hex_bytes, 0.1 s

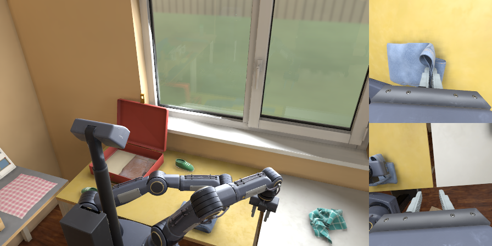R 295 1042 910, -9 100 4, 92 10 -39, 44. L 100 1190 1071, -27 96 11, 88 29 -37, 7. Base. Camera 1245, -2 52 85, 100 3 0

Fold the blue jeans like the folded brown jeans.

8008008008008008009A07F37F1801800800800F5B800800800
